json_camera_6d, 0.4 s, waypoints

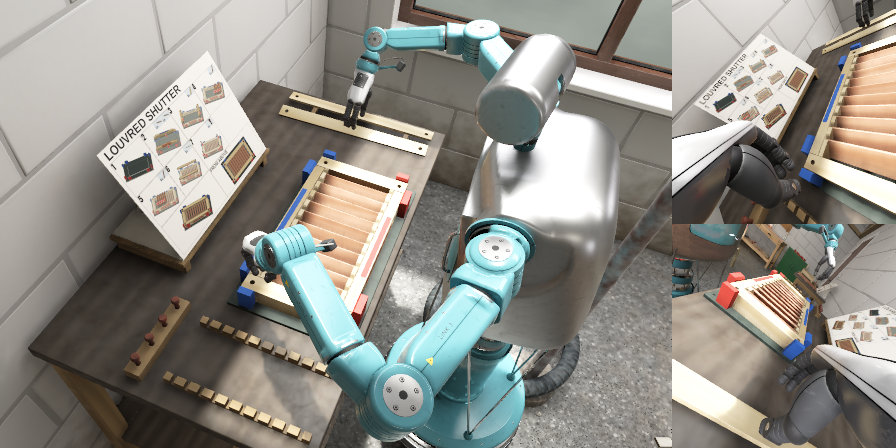R 62 -308 1552, -6 65 76, -49 64 -59, 49, tips 15 14 124, 21 79 126, 4 79 125. L -142 95 1046, -7 65 76, 62 62 -48, 13, tips 15 -33 124, 21 -60 125, 4 -61 125. Base. Camera 1040, 7 -65 -76
{"right": {"position": [0.062, -0.308, 1.552], "rotation": [0.872, 0.404, -0.276, -0.485, 0.644, -0.591], "gripper": 0.049, "thumb": [0.015, 0.014, 0.124], "index": [0.021, 0.079, 0.126], "middle": [0.004, 0.079, 0.125]}, "left": {"position": [-0.142, 0.095, 1.046], "rotation": [0.780, -0.437, 0.449, 0.622, 0.621, -0.477], "gripper": 0.013, "thumb": [0.015, -0.033, 0.124], "index": [0.021, -0.060, 0.125], "middle": [0.004, -0.061, 0.125]}, "base": [0.000, 0.000, 0.000]}

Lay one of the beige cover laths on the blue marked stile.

{"right": {"position": [0.055, -0.319, 1.572], "rotation": [0.934, 0.306, -0.183, -0.351, 0.700, -0.622], "gripper": 0.050, "thumb": [0.016, 0.014, 0.124], "index": [0.021, 0.078, 0.126], "middle": [0.004, 0.079, 0.125]}, "left": {"position": [-0.142, 0.096, 1.046], "rotation": [0.780, -0.437, 0.448, 0.622, 0.621, -0.477], "gripper": 0.012, "thumb": [0.015, -0.034, 0.124], "index": [0.021, -0.060, 0.125], "middle": [0.004, -0.061, 0.125]}, "base": [0.000, 0.000, 0.000]}
